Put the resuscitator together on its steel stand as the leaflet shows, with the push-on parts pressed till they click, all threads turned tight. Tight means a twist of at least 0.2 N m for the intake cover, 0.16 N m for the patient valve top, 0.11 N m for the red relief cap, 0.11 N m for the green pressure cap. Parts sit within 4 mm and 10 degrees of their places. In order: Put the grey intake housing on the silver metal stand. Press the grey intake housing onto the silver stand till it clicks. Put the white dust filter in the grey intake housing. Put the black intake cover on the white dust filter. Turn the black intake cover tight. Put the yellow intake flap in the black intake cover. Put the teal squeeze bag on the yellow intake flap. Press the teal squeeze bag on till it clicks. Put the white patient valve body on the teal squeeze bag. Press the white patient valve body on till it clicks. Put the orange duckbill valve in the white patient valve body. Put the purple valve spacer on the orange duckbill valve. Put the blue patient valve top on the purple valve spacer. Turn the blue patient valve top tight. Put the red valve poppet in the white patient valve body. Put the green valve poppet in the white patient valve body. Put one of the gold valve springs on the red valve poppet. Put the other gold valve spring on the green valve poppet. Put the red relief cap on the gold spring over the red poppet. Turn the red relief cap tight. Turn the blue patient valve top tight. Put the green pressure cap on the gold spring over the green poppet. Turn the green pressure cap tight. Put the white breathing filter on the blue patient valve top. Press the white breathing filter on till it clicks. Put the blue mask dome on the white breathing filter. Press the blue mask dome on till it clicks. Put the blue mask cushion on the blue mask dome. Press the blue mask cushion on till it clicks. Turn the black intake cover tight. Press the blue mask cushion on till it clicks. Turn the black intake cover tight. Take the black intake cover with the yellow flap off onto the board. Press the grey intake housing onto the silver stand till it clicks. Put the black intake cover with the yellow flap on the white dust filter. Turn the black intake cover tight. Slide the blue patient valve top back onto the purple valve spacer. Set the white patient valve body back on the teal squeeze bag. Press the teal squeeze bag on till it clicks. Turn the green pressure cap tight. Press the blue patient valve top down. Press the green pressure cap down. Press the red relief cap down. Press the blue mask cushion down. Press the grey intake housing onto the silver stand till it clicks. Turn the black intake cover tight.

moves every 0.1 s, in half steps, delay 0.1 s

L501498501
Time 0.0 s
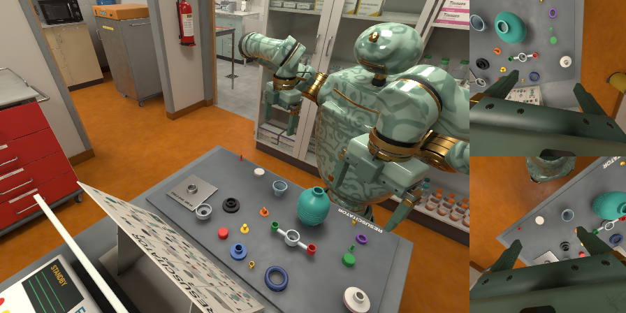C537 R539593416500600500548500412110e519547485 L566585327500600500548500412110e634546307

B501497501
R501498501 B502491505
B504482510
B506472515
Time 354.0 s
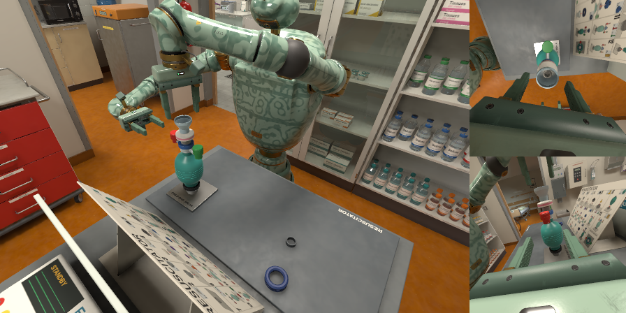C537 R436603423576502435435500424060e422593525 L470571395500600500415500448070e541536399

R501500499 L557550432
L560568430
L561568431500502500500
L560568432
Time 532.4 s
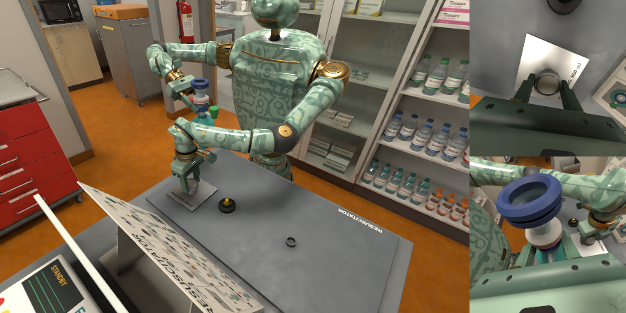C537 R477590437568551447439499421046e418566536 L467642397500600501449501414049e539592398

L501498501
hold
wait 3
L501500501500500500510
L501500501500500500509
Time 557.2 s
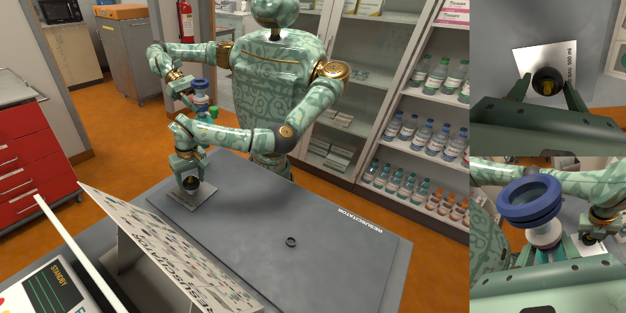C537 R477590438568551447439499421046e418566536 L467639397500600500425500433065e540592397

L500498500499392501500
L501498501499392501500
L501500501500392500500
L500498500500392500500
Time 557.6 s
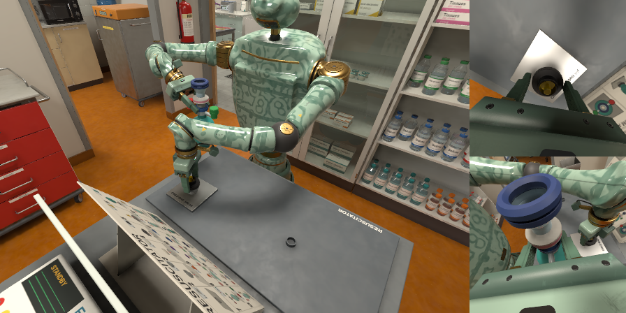C537 R477590438568551447439499421046e418566536 L467639397500600500494500400065e540589396

L500498500500392500500
L501498501500392500500
L501498501500392503500
L501500501500394503500
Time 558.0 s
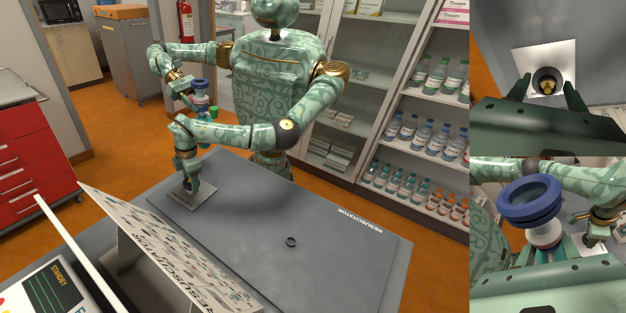C537 R477590438568551447439499421046e418566536 L467639397500600500566500425065e540586395

L503500500500394500500
L501498499500416500500
L500498500500456500500
L501498501
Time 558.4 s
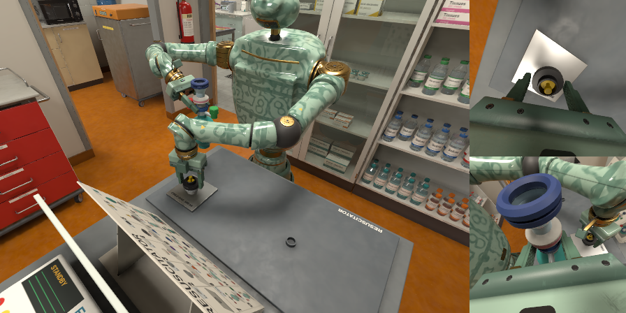C537 R477590438568551447439499421046e418566536 L467639397500600500596500472065e540584394

hold
hold
hold
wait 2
L501498501500500500497
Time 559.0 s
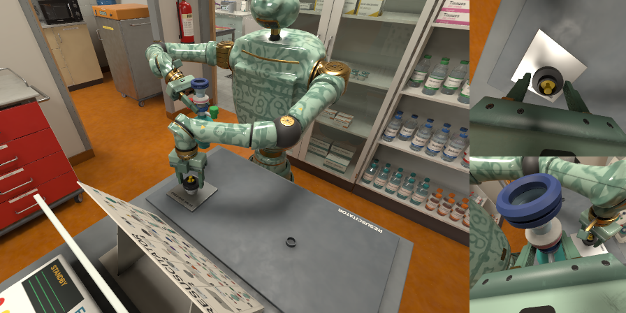C537 R477590438568551447439499421046e418566536 L467639397500600500596500473065e540584394

L500498503500500500496
hold
L501498501500500500497
hold
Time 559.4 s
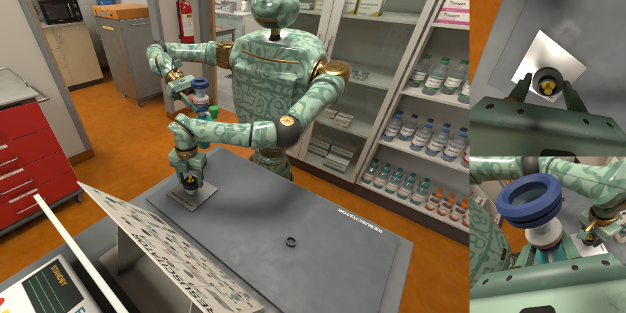C537 R477590438568551447439499421046e418566536 L467639397500600500596500473058e540584394

L501498501500500500497
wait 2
L500498500500500500496
L500498500500506500509
L501498501499542501500
L501498501500584500500
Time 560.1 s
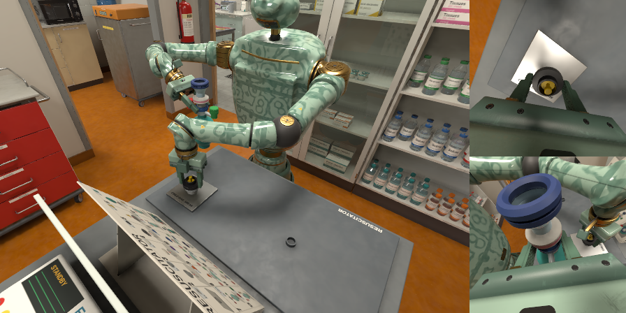C537 R477590438568551447439499421046e418566536 L467639397499600500592500462058e540584394

L501498501500604500500
L501498501500606500500
L501498501500606500500
L501498501500608500500
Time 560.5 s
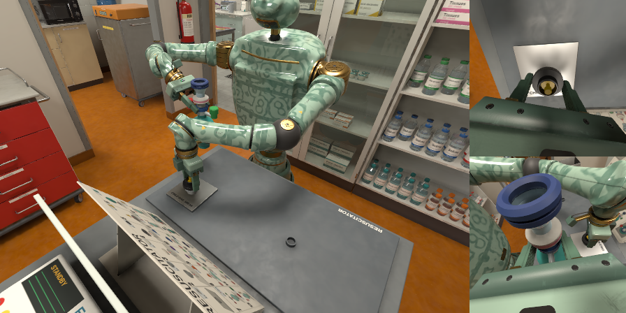C537 R477590437568551447439500421046e418566536 L467639397499600500541500409058e540587395

L501498501500608500500
L501500501500608500500e494518508
L501500501500608500500
L501500501499608499500
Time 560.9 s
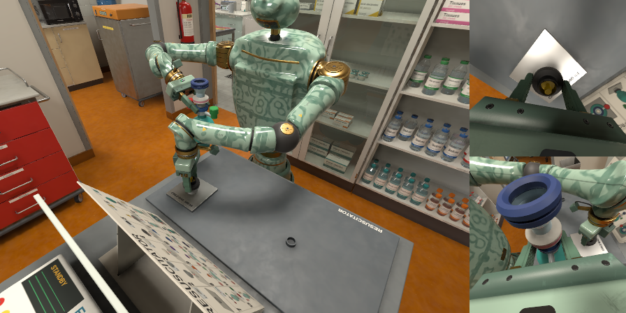C537 R477590438568551447439500421046e418566536 L467639397499600500464500407058e540591396

L501500501499606499500
L501498501501608499500
L501498501501608499500
L501500501500608500500
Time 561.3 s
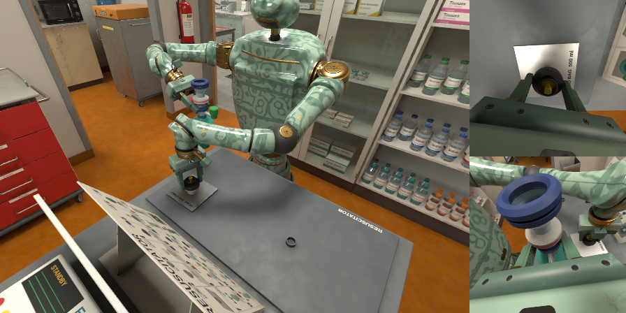C537 R477590437568551447439500421046e418566536 L467639397499600500409500458058e540593397

L501500501500608500500
L501500501500608500500
L501500501500608500500
L501500501500608500500
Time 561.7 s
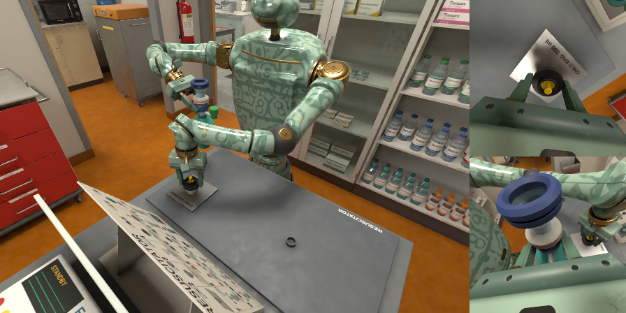C537 R477590437568551447439499421046e418566536 L467639397499600500406499534058e540595399

L501500501500608500500
L501500501500608500500
L501500501499606499500
L501500501499606499500
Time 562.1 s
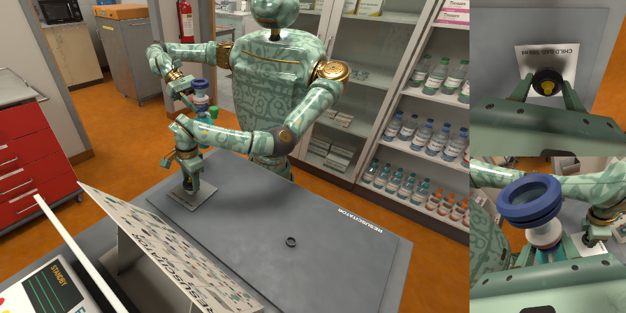C537 R477590437568551447439500421046e418566536 L467639397499600500456500590058e540596400

L501500501501608499500
L501500501501602499500
L501498501500566500500
hold
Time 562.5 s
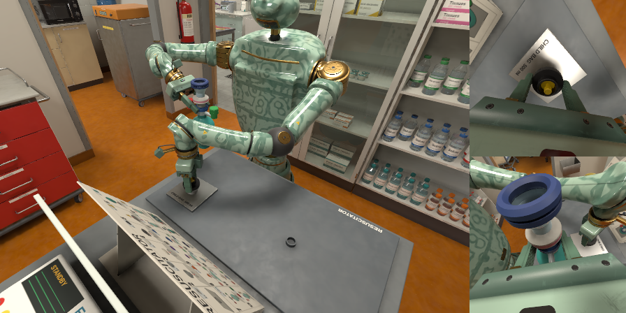C537 R477590438568551447439500421046e418566536 L467640397499600500520500598058e539598401

hold
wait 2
L501498501500500500510
L501498501500500500507
hold
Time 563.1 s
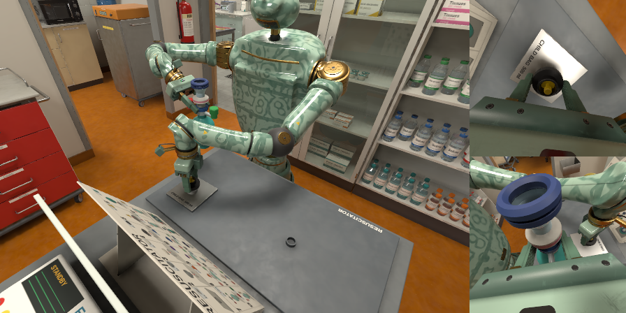C537 R477590437568551447439500421046e418566536 L467640397499600500522500598068e539598401

hold
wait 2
L500500500500494500500
L500500500500458500500e498502504
L500498500500418500500
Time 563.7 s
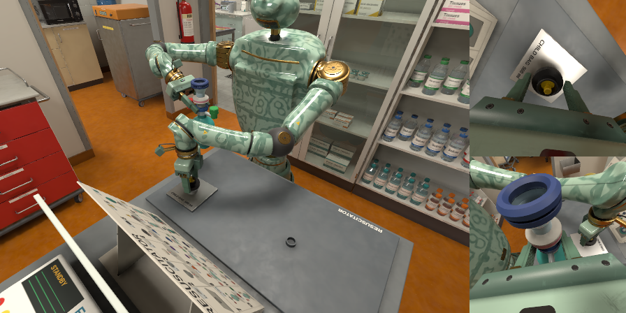C537 R477590438568551447439499421046e418566536 L467640397499600500518500598065e539598401

L501498501500396500500
L503498500499392501500
L501498501499392501500
L501500501500392500500
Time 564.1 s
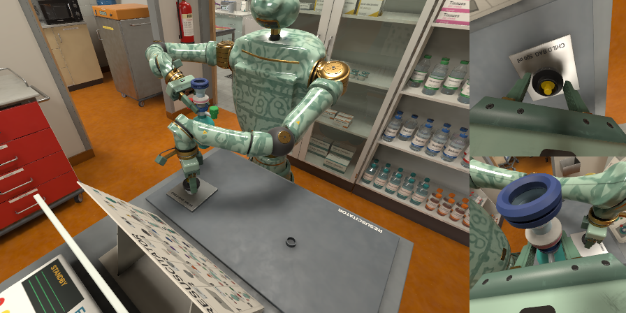C537 R477590438568551447439500421046e418566536 L467639397499600500448500585065e539596400

L500500500500392500500
L501498499500392500500
L503498500500392500500
L501498501500392500500
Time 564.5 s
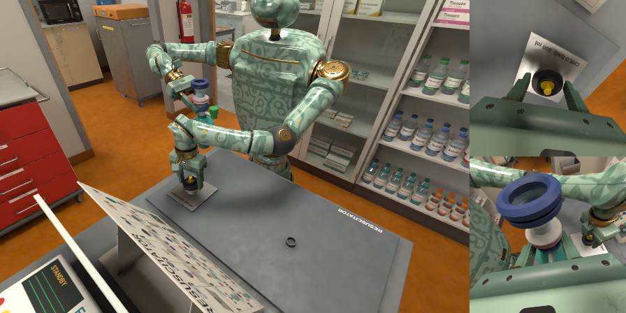C537 R477590438568551447439500421046e418566536 L467640397500600500403500524065e540594399

L500500503500392500500
L500498500499392501500
L501498501499392501500
L503498500500392500500
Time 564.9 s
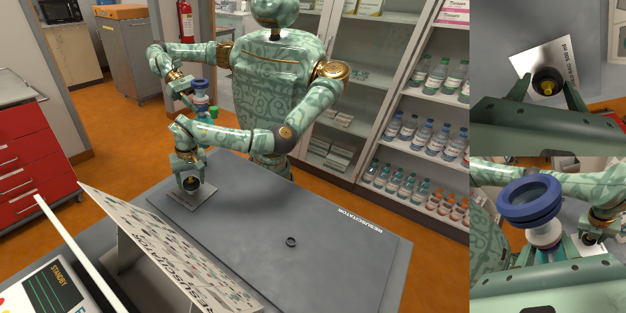C537 R477590438568551447439500421046e418566536 L467640397499600499414499449065e540592397

L501500501500392500500
L500498500500392500500
L500498500501394501500
L503498500501394501500
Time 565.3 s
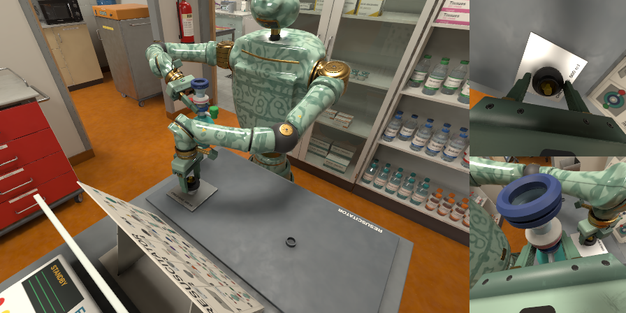C537 R477590438568551447439500421046e418566536 L467640397500600500475500403065e540590396

L501498501500392500500
L501498501500392500500
L501500501500392500500
L500498500500392500500
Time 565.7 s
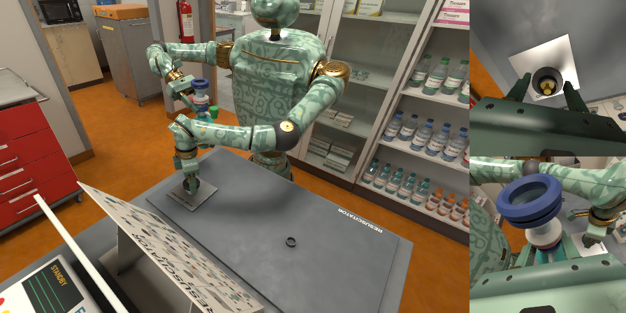C537 R477590438568551447439499421046e418566536 L467640397500600500550500413065e540587395

L500498500500392500500
L501498501500400500500
L501498501499436501500
Le501506499
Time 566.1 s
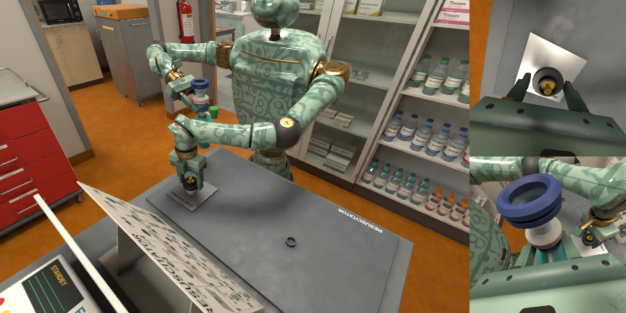C537 R477590438568551447439499421046e418566536 L467640397500600500595500468065e540585394

L501500501500496500500
hold
hold
hold
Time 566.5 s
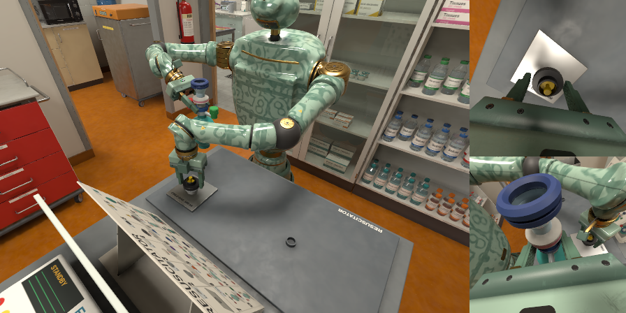C537 R477590438568551447439499421046e418566536 L467640398500600500596500473065e540586394

hold
L501498499500500500497
L501496499500500500496
hold
L500498500500500503497
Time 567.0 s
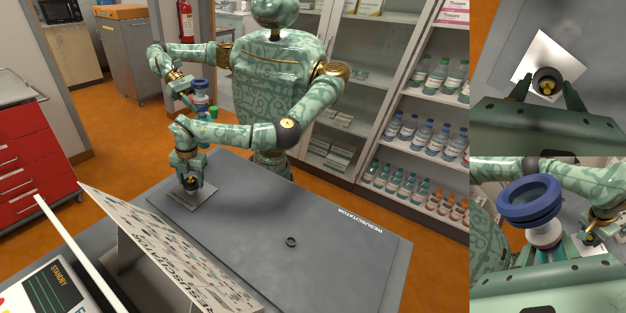C537 R477590438568551447439499421046e418566536 L467640397500600500596500473061e540585394

hold
L501498501500500500497
hold
L501498501
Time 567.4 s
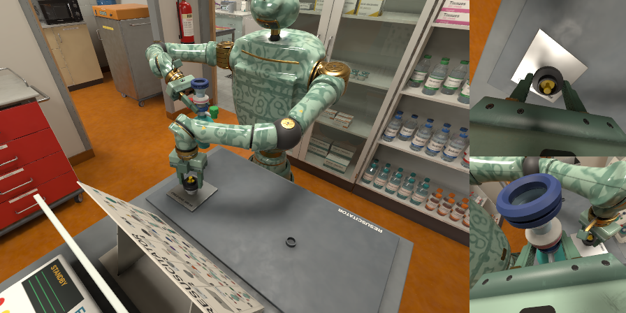C537 R477590437568551447439500421046e418566536 L467640397499600500596501473058e541586394

L501498501500500500496
L501498501500500500509
hold
L501498501500508500500
L501498501500546500500
L501498501499586499500
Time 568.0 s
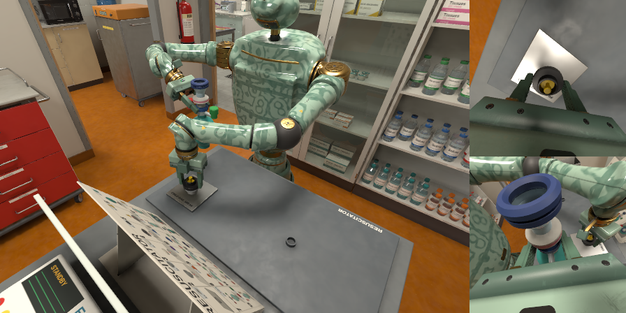C537 R477590437568551447439500421046e418566536 L467640397499600500595501468058e541586394

L501498501499608499500
L501498501500612500500
L503500500499614499500
L503500500499614499500
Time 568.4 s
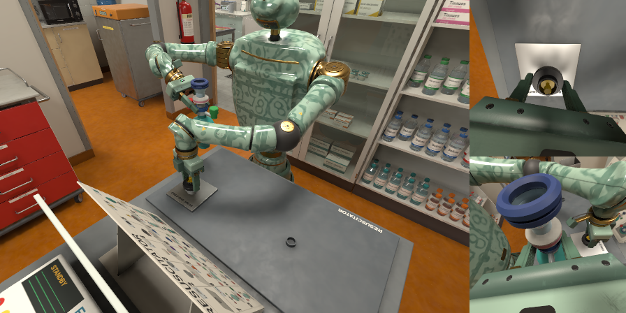C537 R477590438568551447439500421046e418566536 L467640397499600500546501411058e540589395

L503500500499612499500
L503500500499614499500
L503500500499614499500
L503500500499614499500
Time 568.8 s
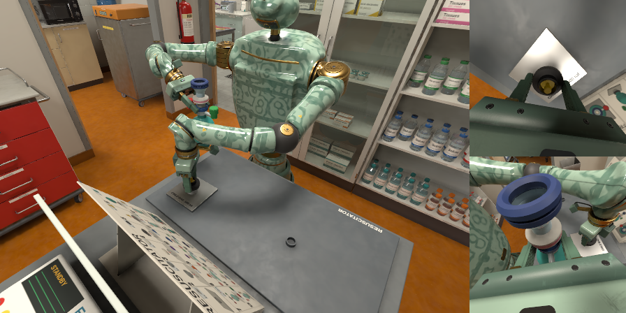C537 R477590438568551447439499421046e418566536 L467640397499600500467500406058e540591396

L501500499499614499500
L501500499500614500500
L503500497500612500500
L503500497500612500500
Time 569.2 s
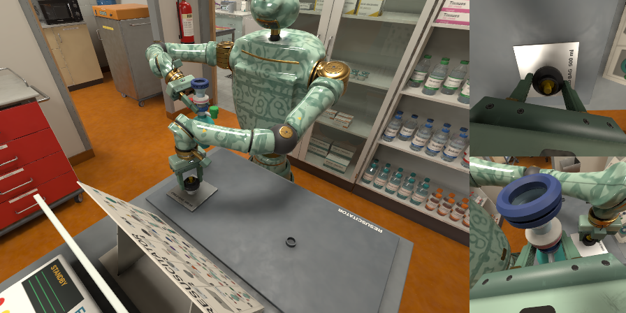C537 R477590438568551447439499421046e418566536 L467640398499600500408499460058e540594398

L501500499499614499500
L501500499497606500500
L501500499499568501500
L501498499500526500500
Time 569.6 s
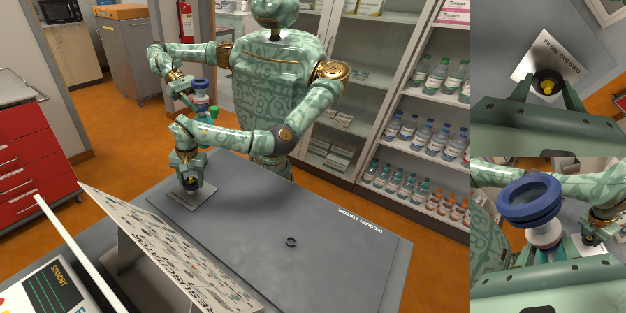C537 R477590438568551447439499421046e418566536 L467640398499600500406499535058e540595399

hold
hold
L501498499500536500507
L501498499500574500500
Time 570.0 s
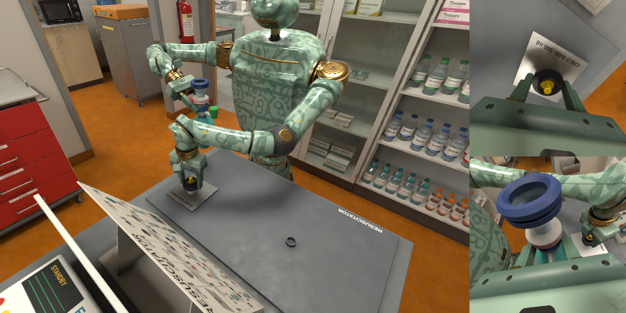C537 R477590438568551447439499421046e418566536 L467640397499600500409499541058e540595399

L500498500500594500500
L500498500500596500500
L500498500500596500500
L503500500500594500500
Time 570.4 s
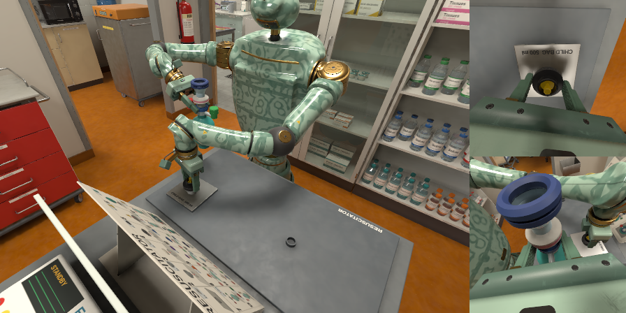C537 R477590437568551447439500421046e418566535 L467640397499600500453499588057e539597400

L503500500500582500500
L503500500500570500500
L501498499500556500500
L501498499499546501500
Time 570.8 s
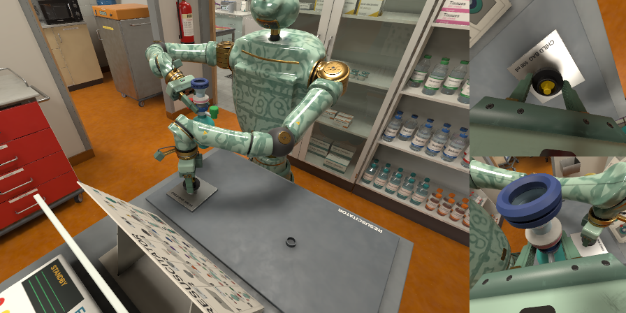C537 R477590438568551447439499421046e418566536 L467640397499600500506500600057e539598401

L501498499499528501500
hold
L501498499499504499500
hold
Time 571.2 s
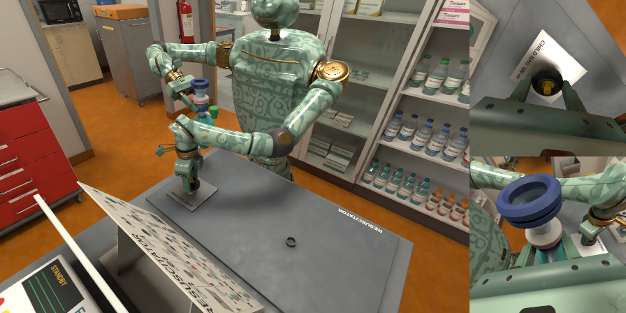C537 R477590438568551447439499421046e418566536 L467640397499600500522500598058e539598401

hold
hold
hold
L501498499500500500510
L501498499500500500507
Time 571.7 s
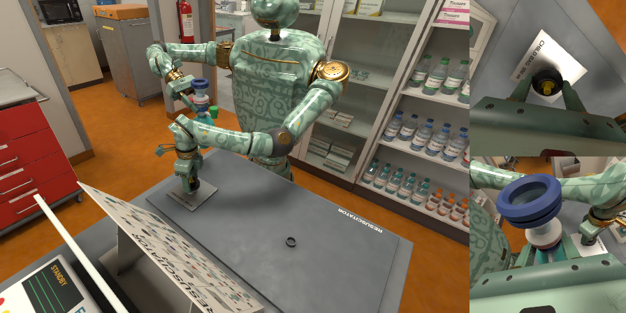C537 R477590438568551447439499421046e418566536 L467640397499600500522500597058e539598401

hold
hold
hold
hold
L501492501
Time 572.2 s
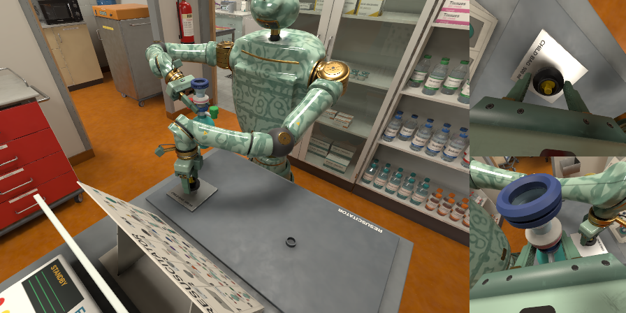C537 R477590438568551447439499421046e418566536 L467640397499600500522500597065e539598401

L501480501
L501476501500478500500
L501486501500438500500
L501496501500408500500
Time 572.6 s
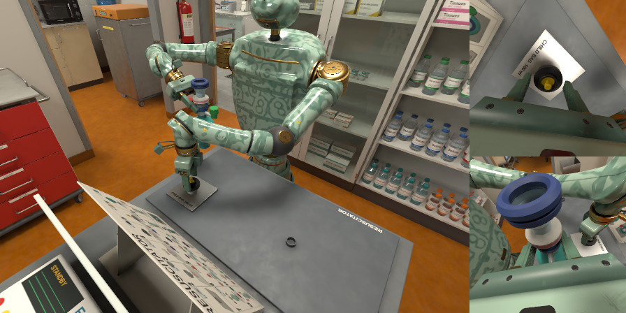C537 R477590438568551447439499421046e418566536 L467636397499600500503500600065e539596400

L500498500499396501500e503496497
L501498501499396501500
L501498501500396500500
L501498499500396500500
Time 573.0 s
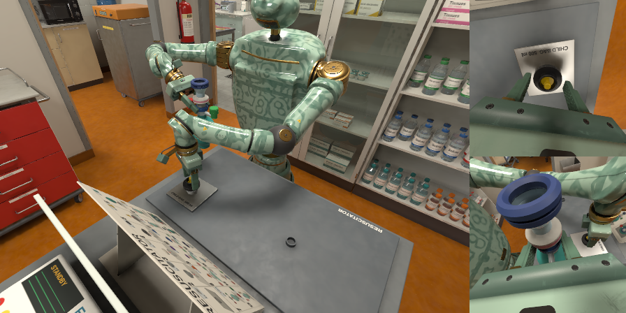C537 R477590438568551447439499421046e418566536 L467636397499600500434500575065e539594399

L501500501501396501500
L501498501501396501500
L501498501500396500500
L500500500500396500500
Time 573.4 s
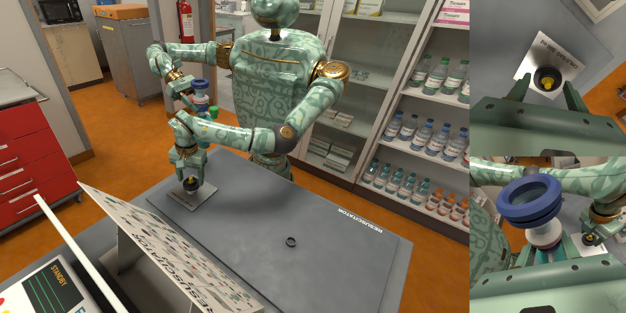C537 R477590438568551447439499421046e418566536 L467636397499600500400499510065e540592397

L500500500500398500500
L501498501500398500500
L503498500500396500500
L501498501500394500500
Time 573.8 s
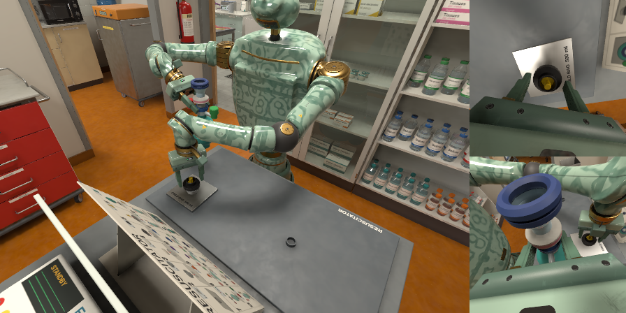C537 R477590438568551447439499421046e418566536 L467637397499600500420499440065e540589396

L501498501500396500500
L501498501501420501500
L500498500501460501500
hold
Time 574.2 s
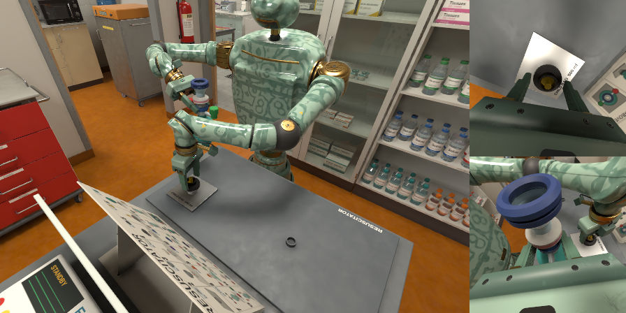C537 R477590438568551447439499421046e418566536 L467636397499600500464500407065e540587395

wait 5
L501498501500500500477
hold
hold
hold
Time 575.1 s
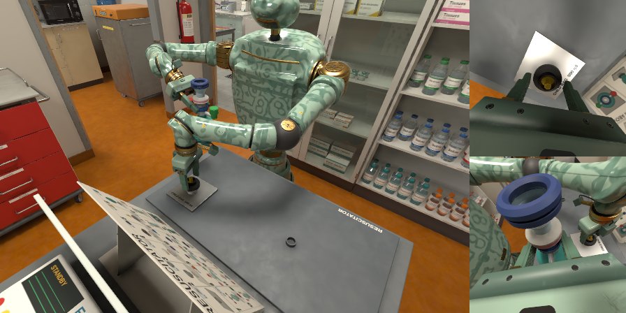C537 R477590438568551447439499421046e418566536 L467636397499600500464500407056e540587395

hold
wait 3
L501500501
L503504503
L503506503
